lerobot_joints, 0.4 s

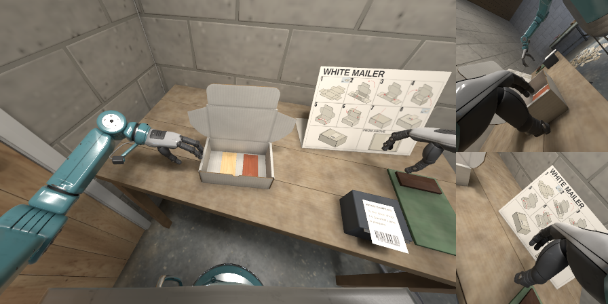R joints 93 98 -93 105 92 -43 -5, 443 -503 136, 3 1 -100, 98 18 3, 66, tips 15 7 125, 21 87 126, 4 87 126. L joints 41 34 -27 89 104 -78 -68, 474 130 91, -1 -47 -88, 2 88 -47, 72, tips 15 -3 125, 21 -90 126, 4 -90 126. Torso joints 272. Base. Head 0 52. Camera 158 0 520, 62 0 -78, 0 -100 0
{"right_j1.pos": 92.7, "right_j2.pos": 98.4, "right_j3.pos": -92.7, "right_j4.pos": 105.2, "right_j5.pos": 91.9, "right_j6.pos": -42.5, "right_j7.pos": -5.0, "right_grip.pos": 69, "right_thumb_x.pos": 15.3, "right_thumb_y.pos": 6.5, "right_thumb_z.pos": 124.5, "right_index_x.pos": 21.4, "right_index_y.pos": 87.3, "right_index_z.pos": 125.6, "right_middle_x.pos": 4.1, "right_middle_y.pos": 87.4, "right_middle_z.pos": 125.5, "left_j1.pos": 40.7, "left_j2.pos": 34.5, "left_j3.pos": -27.2, "left_j4.pos": 89.5, "left_j5.pos": 103.7, "left_j6.pos": -77.7, "left_j7.pos": -68.1, "left_grip.pos": 75, "left_thumb_x.pos": 14.9, "left_thumb_y.pos": -3.1, "left_thumb_z.pos": 124.7, "left_index_x.pos": 21.0, "left_index_y.pos": -90.1, "left_index_z.pos": 125.6, "left_middle_x.pos": 4.4, "left_middle_y.pos": -90.2, "left_middle_z.pos": 125.6, "t1.pos": 271.8, "forward.pos": 0.0, "left.pos": 0.0, "turn_left.pos": 0.0, "pan.pos": 0.0, "tilt.pos": 51.5}

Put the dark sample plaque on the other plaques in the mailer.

{"right_j1.pos": 95.7, "right_j2.pos": 100.4, "right_j3.pos": -95.4, "right_j4.pos": 94.3, "right_j5.pos": 89.4, "right_j6.pos": -42.5, "right_j7.pos": 0.7, "right_grip.pos": 70, "right_thumb_x.pos": 15.4, "right_thumb_y.pos": 6.0, "right_thumb_z.pos": 124.5, "right_index_x.pos": 21.4, "right_index_y.pos": 86.7, "right_index_z.pos": 125.6, "right_middle_x.pos": 4.1, "right_middle_y.pos": 87.3, "right_middle_z.pos": 125.5, "left_j1.pos": 40.7, "left_j2.pos": 34.4, "left_j3.pos": -27.1, "left_j4.pos": 89.4, "left_j5.pos": 103.6, "left_j6.pos": -77.7, "left_j7.pos": -68.1, "left_grip.pos": 75, "left_thumb_x.pos": 14.9, "left_thumb_y.pos": -3.7, "left_thumb_z.pos": 124.7, "left_index_x.pos": 21.0, "left_index_y.pos": -89.8, "left_index_z.pos": 125.6, "left_middle_x.pos": 4.5, "left_middle_y.pos": -89.9, "left_middle_z.pos": 125.6, "t1.pos": 272.1, "forward.pos": -0.1, "left.pos": 0.1, "turn_left.pos": 0.0, "pan.pos": 0.1, "tilt.pos": 51.5}
